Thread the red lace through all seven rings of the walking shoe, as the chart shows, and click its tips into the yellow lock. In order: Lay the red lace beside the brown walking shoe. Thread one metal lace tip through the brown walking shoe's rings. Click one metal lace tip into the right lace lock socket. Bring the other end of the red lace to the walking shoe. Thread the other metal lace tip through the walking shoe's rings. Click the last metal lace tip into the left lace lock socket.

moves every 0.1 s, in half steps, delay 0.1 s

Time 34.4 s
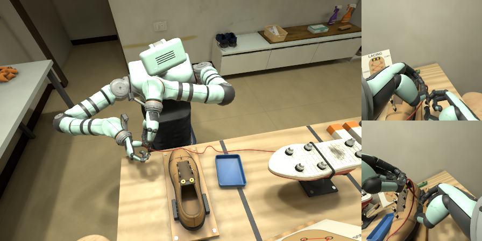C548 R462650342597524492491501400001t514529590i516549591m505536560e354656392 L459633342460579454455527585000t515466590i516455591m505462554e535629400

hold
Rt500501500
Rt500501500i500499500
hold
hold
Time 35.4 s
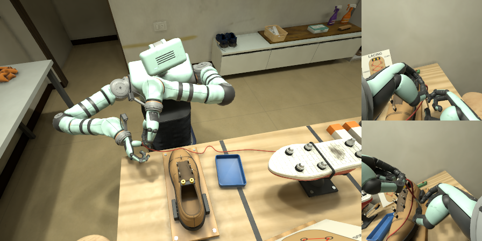C548 R461650342597524492491501400005t514526590i515553592m505537562e353656393 L459634342460579454455526585000t515466590i516455591m505463554e535629400

R476490506
R476490506
R478490505
R489494503
hold
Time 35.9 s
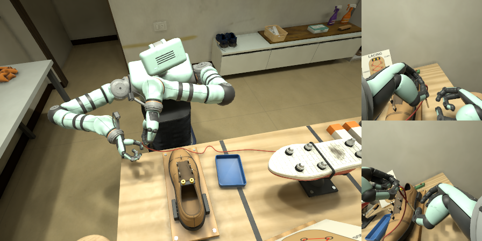C548 R454648343597525492491501400005t514526590i515553592m505537562e348650400 L459633342460579454455527585000t515466590i516455591m505462554e535629400

hold
R501496502
hold
hold
hold
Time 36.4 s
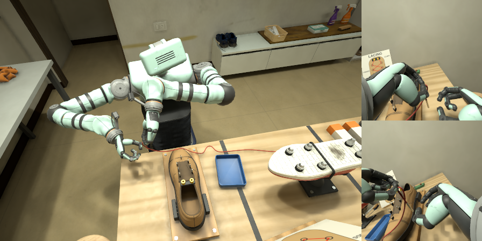C548 R454648343597525492491501400005t514526590i515553592m505537562e347649400 L459633342460579454455526585000t515466590i516455591m505463554e535629400

hold
hold
R503498503
R518502501495500495500
R531506500492500492500
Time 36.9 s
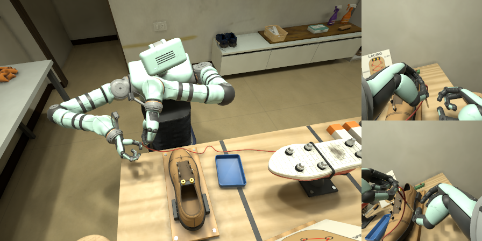C548 R454648343597525492491501400005t514526590i515553592m505537562e348650400 L459633342460579454455527585000t515466590i516455591m505462554e535629400

R532506498494500492500
R527504501e522530479
R522500504e519516482
R516500502498500500500e516514486
R510500501
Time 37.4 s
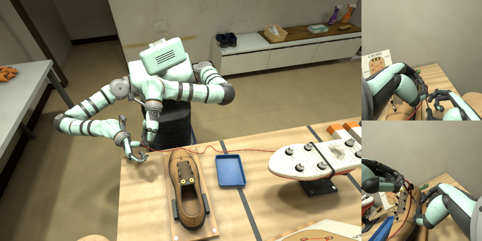C548 R461650342598519491491497400005t514526590i515553592m505537562e353659394 L459633342460579454455527585000t515466590i516455591m505462554e535628401

hold
hold
R501496504
hold
hold
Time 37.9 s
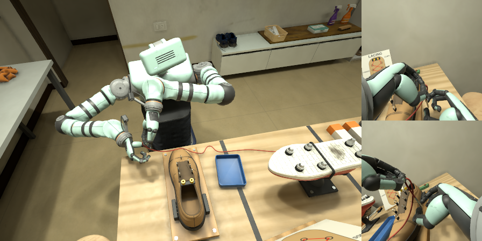C548 R462650342598519491491497400005t514526590i515553592m505537562e354660393 L459633342460579454455527585000t515466590i516455591m505463554e535629400

Rt500499500i500499500
Rt500503500i501495500
hold
Rt500504500i501494500
Rt500503500i500495500
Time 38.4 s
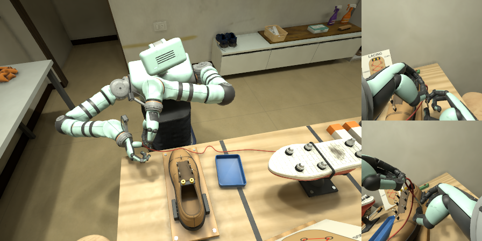C548 R462650342598519491491497400002t514528591i515549592m505537562e354660393 L459633342460579454455526585000t515466590i516455591m505463554e535629400

Rt500503500i500495499
Rt500503500i500496499
Rt500504500
Rt500504500
Rt500504500
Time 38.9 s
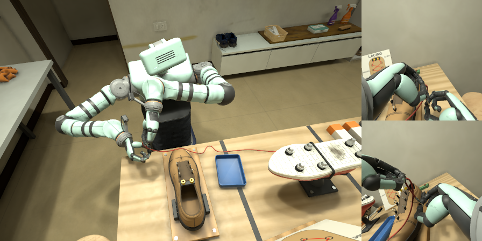C548 R462650342598519491491497400000t514532591i516543591m505537562e354660393 L459633342460579454455527585000t515466590i516455591m505463554e535629400

Rt500501499i500498499
Rt501502498i501496498m500500498
Rm500500497
hold
Rm500500497
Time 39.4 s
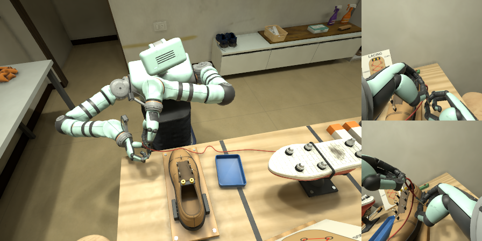C548 R462650342598519491491497400000t515534590i516542591m506537561e354660393 L459633342460579454455527585000t515466590i516455591m505463554e535629400

Rm500500497
hold
Ri500498499m500500498
Rm500500499
Rt500502499
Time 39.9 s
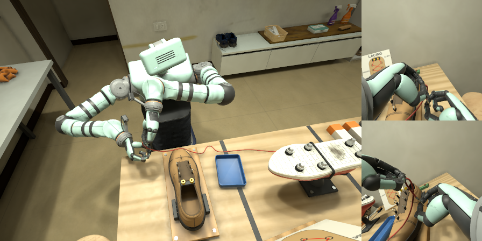C548 R462650342598519491491497400000t515533590i517542591m506537557e354660393 L459633342460579454455527585000t515466590i516455591m505462554e535629400

Ri500499499m500500501
hold
hold
hold
hold
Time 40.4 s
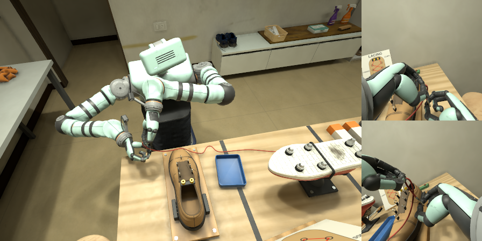C548 R462650342598519491491497400000t514533590i516543591m506537557e354660393 L459633342460579454455527585000t515466590i516455591m505463554e535629400

hold
hold
Rt501501499
hold
Rt500501499
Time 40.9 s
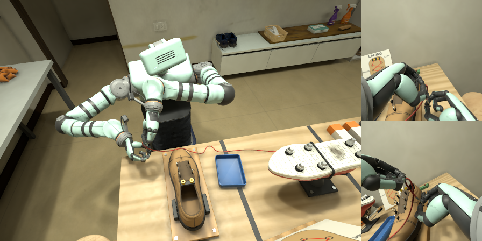C548 R462650342598519491491497400000t514533590i516543591m506537557e354660393 L459633342460579454455527585000t515466590i516455591m505462554e535629400

hold
hold
hold
hold
hold
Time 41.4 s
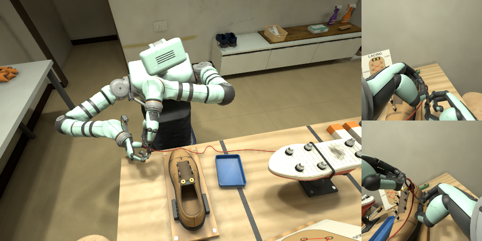C548 R462650342598519491491497400000t514533590i516543591m506537557e354660393 L459633342460579454455527585000t515466590i516455591m505463554e535629400

Ri500500499
Rt500497500i499504500m500500502
Rt500493500i499509500m500500504
Rt500492501i498510501m500500504
Ri499508501
